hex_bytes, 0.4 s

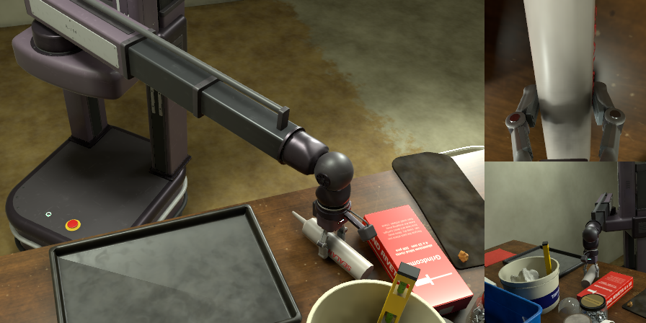R 235 945 747, 12 98 -14, -75 0 -66, 43. Camera 963, 3 69 72, 100 -5 0

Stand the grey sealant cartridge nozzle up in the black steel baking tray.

84F801699800800800869
